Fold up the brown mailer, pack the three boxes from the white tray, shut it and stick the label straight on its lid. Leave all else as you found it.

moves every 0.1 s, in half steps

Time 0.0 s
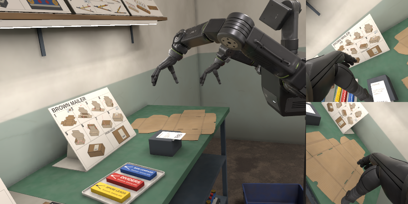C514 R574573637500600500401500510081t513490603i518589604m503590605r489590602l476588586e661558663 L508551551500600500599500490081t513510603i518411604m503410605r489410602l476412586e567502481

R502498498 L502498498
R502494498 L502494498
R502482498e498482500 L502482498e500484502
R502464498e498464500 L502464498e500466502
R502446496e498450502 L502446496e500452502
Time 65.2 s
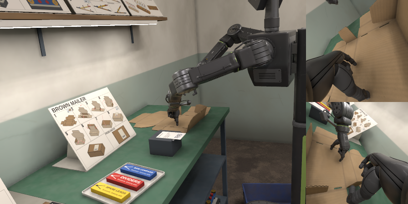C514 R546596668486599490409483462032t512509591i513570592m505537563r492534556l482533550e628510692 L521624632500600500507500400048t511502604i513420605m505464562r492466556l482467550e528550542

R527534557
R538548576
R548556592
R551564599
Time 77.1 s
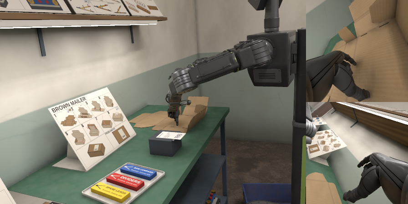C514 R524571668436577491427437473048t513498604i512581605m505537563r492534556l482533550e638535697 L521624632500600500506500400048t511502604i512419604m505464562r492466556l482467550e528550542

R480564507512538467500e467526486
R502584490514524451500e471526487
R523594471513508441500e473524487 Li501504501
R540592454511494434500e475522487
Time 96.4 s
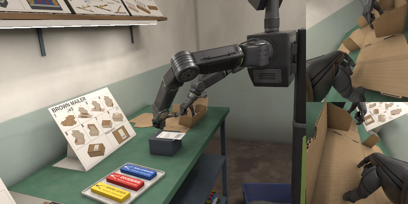C514 R538624647499600500410499457049t513497604i512580605m505537563r492534556l482533550e624556686 L499622591501599517514516402035t508494592i513430592m505463563r492466556l483467550e526531517

L513470529t510492496
L514470533
L514472533t511491495
Ri504491502 L503476516
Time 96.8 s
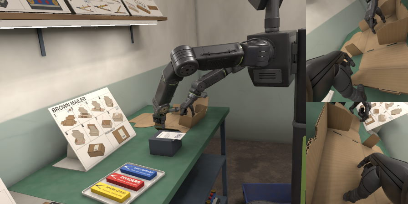C514 R539624647499600500410500457049t512497604i512580605m505537563r492534556l482533550e624556686 L501616593501599516514516402030t512489591i513430592m505463563r492466556l483467550e526526518

L490490490t510494496
Ri504491502 L478526467
L470558455t504501499
Ri503490501 L478570465t501503499
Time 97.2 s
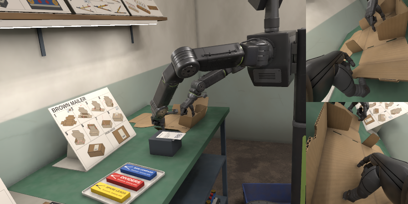C514 R539624648500600500409500457048t514499604i513581605m505537563r492534556l482533550e624556686 L498620589502599517514517402024t520484588i513430592m505463563r492466556l483467550e527527516

L489564483t499504500
L502544506t496506501
Ri502490501 L511526523t494506502
L516512535t494505502
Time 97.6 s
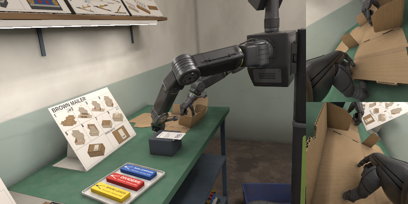C514 R539624648500600500409500457048t514498604i513581604m505537563r492534556l482533550e624556686 L499626590502599517514517402030t516489591i513430592m505463563r492466556l483467550e527534517

L518502537
L515488531
Ri502490502 L509474522t499501500
L509444520
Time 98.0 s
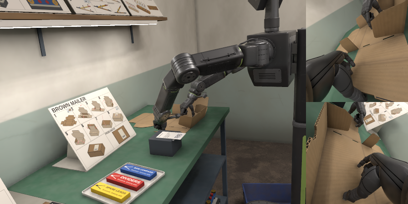C514 R539624648500600500410500457048t513498604i513581604m505537563r492534556l482533550e623556686 L501624594501599517514517402032t512492591i513430592m505463563r492466556l483467550e526533518

L513418527
L520402541
L525398553
L533406564
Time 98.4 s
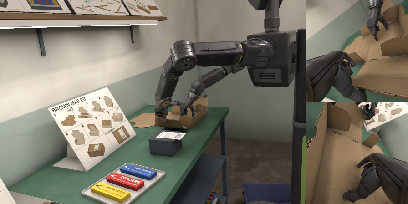C514 R539624648500600500410500457048t513498604i513581605m505537563r492534556l482533550e624556686 L505608600501598517514517403032t512492591i513430592m505463563r492466556l483467550e526521520

L539418572t501499500
L546432586
L550444592
L537464572t501499499
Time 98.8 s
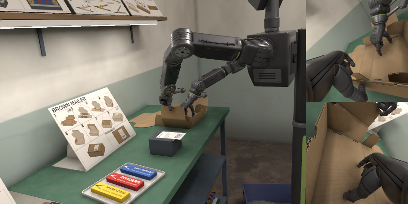C514 R539624648500600500410500457048t513498604i513581605m505537563r492534556l482533550e624556686 L512597613501599517515517402032t513491591i513430592m505463563r492466556l483467550e526510529

hold
hold
hold
Ri502490501 L498502502
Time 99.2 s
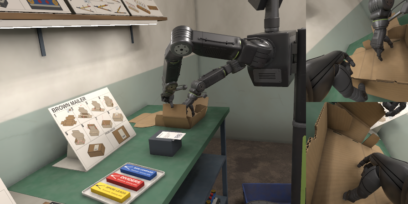C514 R539624648500600500410500457048t513498604i513581605m505537563r492534556l482533550e624556686 L514595617501599517514517402031t513490591i513430592m505463563r492466556l483467550e527508533

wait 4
Lt500501500
hold
hold
L476520465
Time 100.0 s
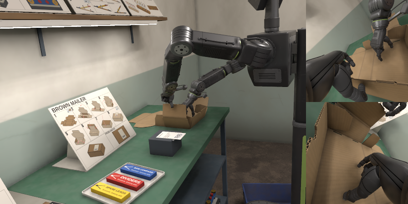C514 R539624648500600500410500457048t513498604i513581604m505537563r492534556l482533550e623556686 L514595616502599517514517402032t513491591i513430592m505463563r492466556l483467550e527508532

L455540430e497538438
L444560411
L446568411
L448562413
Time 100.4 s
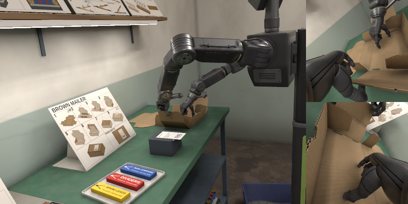C514 R539624648500600500410500457048t513498604i512581604m505537563r492534556l482533550e623556686 L507602605502598518514517403032t513491591i513430592m505463563r492466555l483467550e526515523

L450546416
Ri502490502 L461516434
L474486457
L481450473
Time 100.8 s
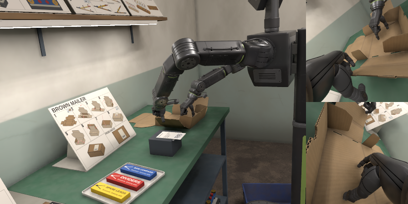C514 R539624648499600500410500457048t513498604i512581605m505537563r492534556l482533550e624556686 L500606592501598518514517403032t513491591i513430592m505463563r492466555l483467550e527519514

L481424477
L481406477
L481404475
L483418479
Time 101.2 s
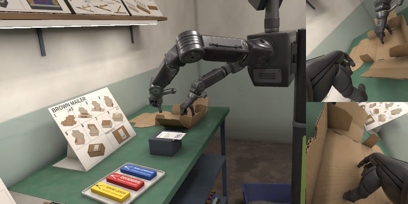C514 R539624648499600500410500457048t513498604i512581605m505537563r492534556l482533550e624556686 L498593589501598518514517403032t513491591i513430592m505463563r492466555l483467550e531513507

L487440485
L490464492
L494484498
hold
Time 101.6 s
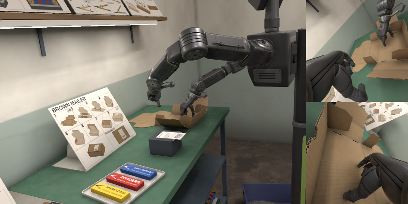C514 R539624648499600500410500457048t513498604i512581605m505537563r492534556l482533550e624556686 L497584586501598517514517402032t513491591i513430592m505463563r492466555l483467550e533510503

hold
Ri503490501
hold
hold
hold
L496504504
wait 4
L498502508502500500500
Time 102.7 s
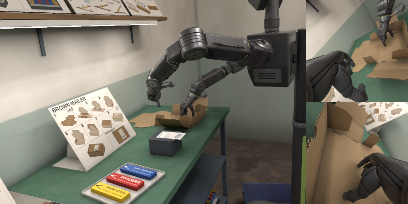C514 R539624648500600500410500457048t513498604i513581605m505537563r492534556l482533550e623556686 L497584587502598517514517402032t513491591i513430592m505463563r492466555l483467550e533510503

L503502520504502500500
L510502539510506502500
L515498563518508507500
L512492579528508509500
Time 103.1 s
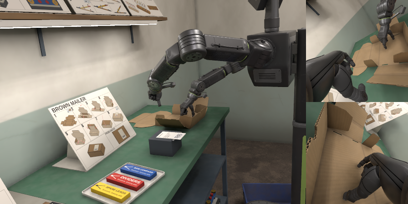C514 R539624648500600500410500457048t513498604i513581605m505537563r492534556l482533550e623556686 L498584592500598522512522403032t513491591i513430592m505463563r492466555l483467550e532512505

L502482582533502514500e487540511
L486476575537496520500e490540510
L471474563535486524500e492538508
L456480548529478525500e494542504
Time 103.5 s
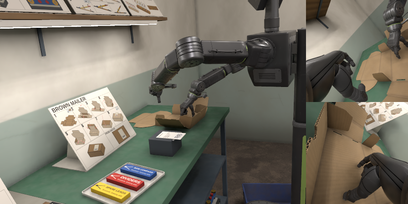C514 R539624648500600500410500457048t513498604i513581605m505537563r492534556l482533550e623556686 L498581603493592538509538408032t513491591i513430592m505463563r492466555l483467550e530518507

L446490533519472523500
L441504515507468520500
L446522499495468516500e498540498
L455538484483470511500e498538496
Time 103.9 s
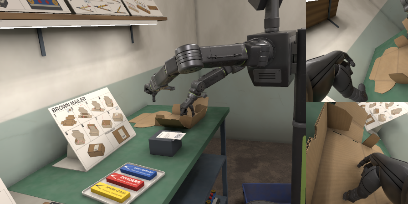C514 R539624648500600500410500457048t513498604i513581605m505537563r492534556l482533550e623556686 L489579609474586543518548414032t513491591i513430592m505463563r492466555l483467550e529524507

Re500516492 L469554469472478503500e505556486
L484562453462490494500e509550480
L501562444459502486500e511542479
L515554441461512482500e511524479
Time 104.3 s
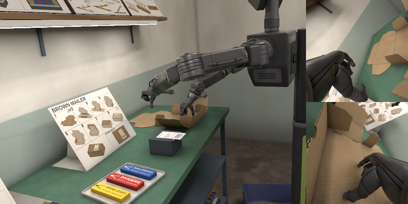C514 R539624648500600500410500457048t513498604i513581605m505537563r492534556l482533550e624556686 L485587603470591527526535410032t513491591i513430592m505463563r492466555l483467550e530532505

L525542445469522480500e509508480
L534532454477528479500e509502480
L538518464485532477500
Ri502490502 L539508474493534480500
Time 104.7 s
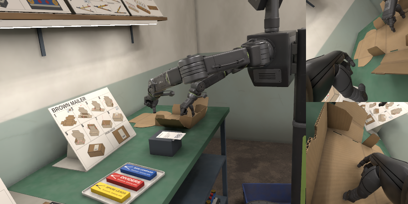C514 R539624648500600500410500457048t513498604i513581605m505537563r492534556l482533550e624557686 L490594592484598513517516403032t513491591i513430592m505463563r492466555l483467550e532533502

L537500482499534482500
L531494489505530486500e507502488
L524494495507524488500e504498492
L516494499506518492500
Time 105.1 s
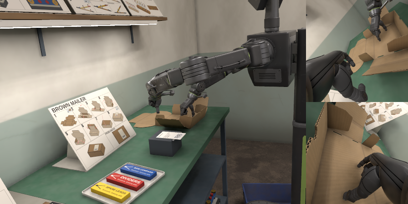C514 R539624648499600500410500457048t513498604i513581605m505537563r492534556l482533550e624556686 L497593590495599516501516401032t513491591i513430592m505463563r492466555l483467550e533534500

Ri502490501
L502500502
L500502502500502498500
hold
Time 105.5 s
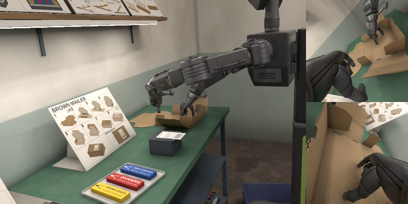C514 R539624648500600500410500457048t513498604i512581605m505537563r492534556l482533550e624556686 L498593589497598518497517402032t513491591i513430592m505463563r492466555l483467550e533534499

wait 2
Lt500500501i500499501
Lt501502505i500496506m500500507
Lt502508511i502489512m499493524
Lt500514512i503483511m499471539
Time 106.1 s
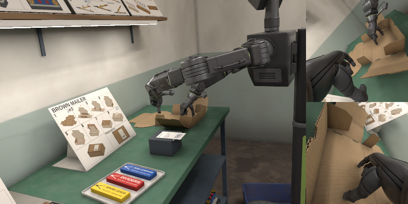C514 R539624648500600500410500457048t513498604i512581605m505537563r492534556l482533550e624556686 L498593589497598518497517402037t514494596i513425599m505464571r492466555l483467550e533534499

Lt499516507i505486506m500452534
Lt499511502i505494501m501459520
Lt499505500i504499500m501474504
Lt499502500m501487500
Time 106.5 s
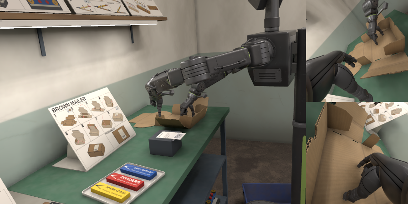C514 R539624648500600500410500457048t513498604i512581605m505537563r492534556l482533550e624556686 L498593589497598518497517402081t513510604i519412605m505418606r492466555l483467550e533534499

hold
Lt500501500
L494500508t500495501i500504501m500506500
L487494515500504502500t500489501i500510501m500512500
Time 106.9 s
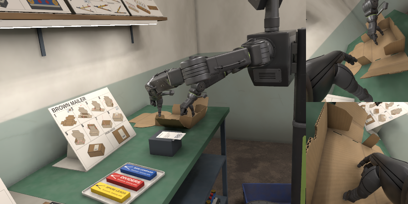C514 R539624648500600500410500457048t513498604i512581605m505537563r492534556l482533550e624556686 L498593590497598518497517402081t512510603i520412605m505412606r492466555l483467550e533534500

L482492535500510506500t500487501i500513501
L479494561498516510500i500511500m500511500
L484506587493520512500i500510499m500511499
L491520610491524514500t500498499i500511500m500512500e463504606
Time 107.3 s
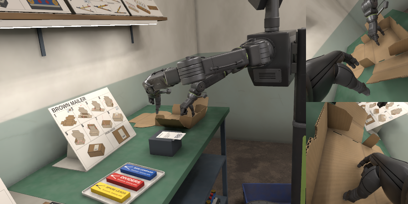C514 R539624648500600500410500457048t513498604i512581605m505537563r492534556l482533550e624556686 L496592597495598517489516402057t513496606i520427605m505427605r492466555l483467550e530534507

L498534622489524514500t500498498i500512500m500512500
L504542628487526515500t500492499i500511500m500511500
L506546624487524513500t500490500i500505500m500505500
L505548612489522514500t500488500i500504500m500504500
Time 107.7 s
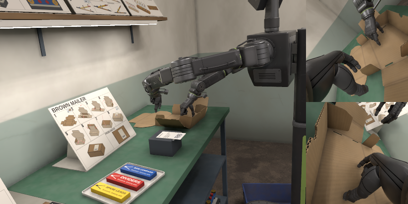C514 R539624648500600500410500457048t513498604i512581605m505537563r492534556l482533550e624557686 L496597617489599511474508404038t512490604i520440605m505440605r492466555l483467550e525537528

Ri503490501 L502552590492516510500t500499500i500501500
L497556562494510508500t500496499i500505499m500504499r500500499l500500499
L494558536t500497500i500501500m500501500r499500500
L491560520t500495500m500499500
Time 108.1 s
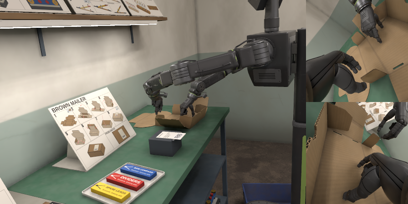C514 R539624648500600500410500457048t514498604i513581604m505537563r492534556l482533550e623556686 L496606628486599508466503406029t513484604i520443605m505443605r492466555l482467550e526542543

L490554510t500499500i500499500m500499500
L492544506t500494499i500502499m500502499r500500499
Ri502490502 L494530504t500498500i500499500m500499500r501500500
Lm500499500
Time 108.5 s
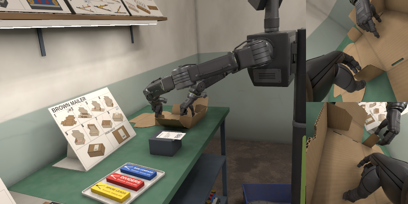C514 R539624648500600500410500457048t514498604i513581604m505537563r492534556l482533550e623556686 L495613630485599508466503406024t513479604i520443605m505443605r492467555l482467550e527547546

Lr500500501l500500501
hold
Lt500496500i500505500m500504500
Lt500495500
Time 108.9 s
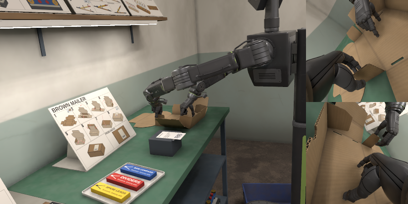C514 R539624648500600500410500457048t513498604i513581605m505537563r492534556l482533550e624557686 L495614630485599508466503406025t513479604i520442605m505442605r492467556l482467550e527547546

Lm500504500
Lt500496500i500505500m500505500
Lt500496500i500505500
Lt500496500i500505500m500505500
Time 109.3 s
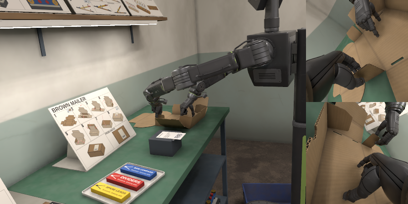C514 R539624648500600500410500457048t513498604i513581605m505537563r492534556l482533550e624557686 L495614630485599508466503406012t513473604i520449605m505448605r492467556l482467550e527547546

Ri501490501 Lt500496500i500505500m500505500
Lt500496500i500505500m500505500
Lt500496500i500505500m500505500
Lt500496500i500506500m500505500
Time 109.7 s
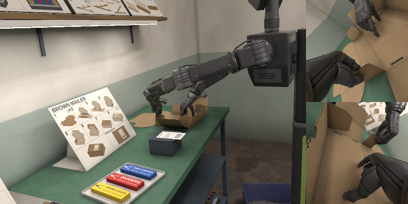C514 R539624648500600500410500457048t513498604i512581604m505537563r492534556l482533550e623557686 L495614630485599508466503406002t513469605i520455606m505454605r492467556l482467550e527547546

Lt500495500m500505500
Lt500496499i500502499m500502499l500500499
Lt501491496i499503498m499503497r500500498l500500498
Lt502486494i498504497m499505496l501500498
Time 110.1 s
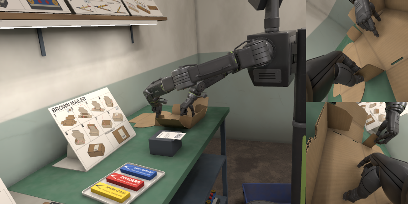C514 R539624648500600500410500457048t513498604i512581604m505537563r492534556l482533550e623557686 L495614630485599508466503406000t513469605i520458605m505455605r492467555l482467550e527547546

Li499503498r500500497l501500498
Lt502485495i499505498m500507498l501499498
Ri502490502 Lr500500498l501500498
Lr500500498l500500498
hold
Li499503498m499505497r500500498l500500498
hold
Lr500500498l500499498
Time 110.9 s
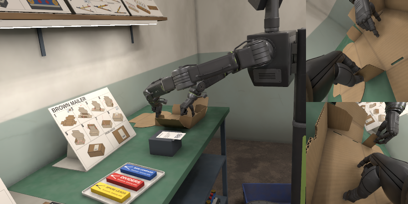C514 R539624648499600500410500457048t513498604i512581605m505537563r492534556l482533550e624557686 L495614630485599508466503406000t512469605i520459605m506456605r492467550l482467545e527547546

Ri502490501
hold
Lr500499499l500499499
hold
L498500500e498492500
L502496498e496488492
L510490494502500502500r500499499e493482478
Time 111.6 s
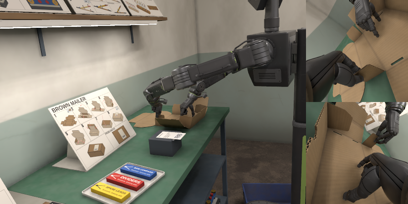C514 R539624648500600500410500457048t513498604i513581605m505537563r492534556l482533550e623556686 L495613629485599508466503406000t512469605i520459605m505456605r492466548l482465543e527547546

Ri502490501 L521484489502500504500
L529480483504500504500
L537480480504502504500
L543484476504502506500t504484494r499499499
